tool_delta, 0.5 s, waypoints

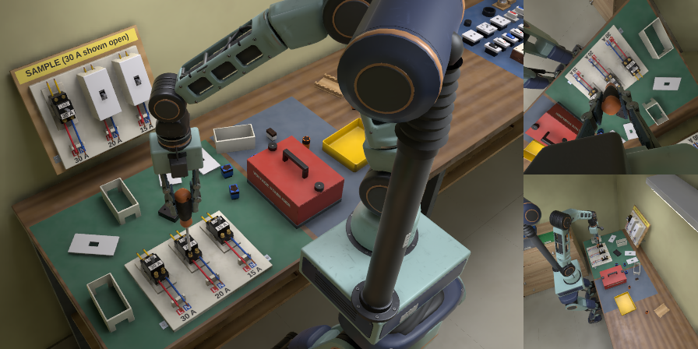R -159 902 801, 0 100 0, -98 0 -20, 32. Base. Camera 1920, 0 71 70, 100 -1 0

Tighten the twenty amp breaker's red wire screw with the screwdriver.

R504495503501500632468
